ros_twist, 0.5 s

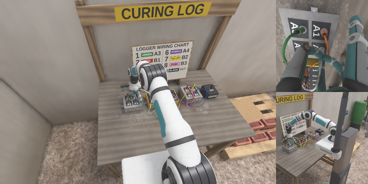R 728 74 105, 0 0 -100, 67 -74 0, 3, tips 0 -9 132, 102 -33 138, 6 7 132, -7 8 132, -97 -32 141. Base. Camera 19 174 975, 63 -12 -76, -18 -98 0

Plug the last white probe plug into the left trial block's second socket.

twist: {linear: {x: -0.008, y: -0.003, z: 0.135}, angular: {x: 0.00, y: 0.00, z: 0.02}}
gripper: {position: 0.025}
thumb: {thumb_x: 0.000, thumb_y: -0.023, thumb_z: 0.007}
index: {index_x: 0.014, index_y: -0.004, index_z: -0.012}
middle: {middle_x: 0.013, middle_y: 0.017, middle_z: 0.006}
ring: {ring_x: -0.012, ring_y: 0.017, ring_z: 0.006}
little: {little_x: -0.020, little_y: -0.006, little_z: -0.016}
cmd_vel: {linear: {x: 0.000, y: 0.000}, angular: {z: 0.000}}
